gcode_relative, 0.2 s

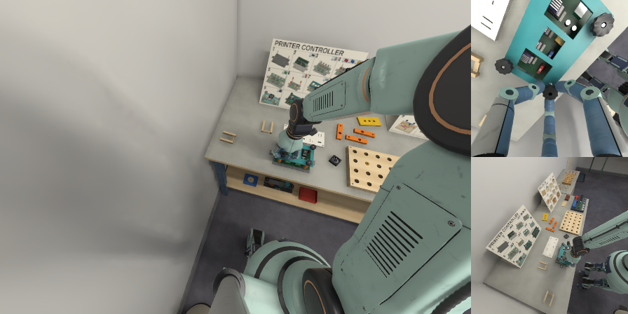R 389 122 85, 1 0 -100, -100 -10 -1, 20, tips 0 -17 146, 17 10 146, -16 9 146. Base. Camera 32 227 669, 44 13 -89, 28 -96 0

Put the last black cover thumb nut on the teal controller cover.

G91 G1 X-0.4 Y1.0 Z-2.3 A0.2 B-0.1 C0.5 S5.7
M100 (index) -0.6 -1.3 -0.5
M100 (middle) 1.0 0.1 -0.2
